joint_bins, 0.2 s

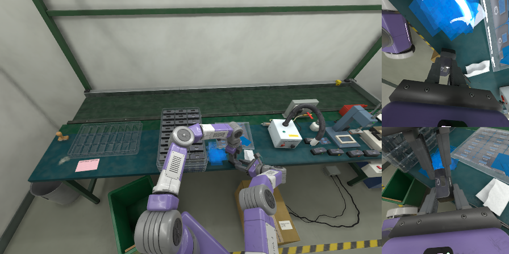R joints -34 101 -65 59 119 81 55, 569 138 46, 3 82 -57, 100 -4 0, 39. L joints 35 73 54 72 -67 68 -65, 566 184 71, -1 -21 -98, 100 -3 0, 25. Torso joints 222. Camera 29 51 909, 50 44 -75, 66 -75 0

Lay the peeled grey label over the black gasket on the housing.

128 128 128 128 128 128 128 90 128 128 128 128 128 128 128 147 128
